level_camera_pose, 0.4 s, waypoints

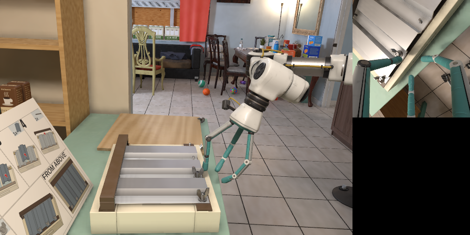R 124 397 723, -42 91 -7, 89 42 14, 54, tips 0 -32 199, 29 17 199, -29 17 199. Base. Camera 483, 1 32 95, 100 -4 0
R531599431458591493589542514054t500500500i500500500m500500500 B500500500

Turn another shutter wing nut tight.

R525599427458591493589542515054t500499501
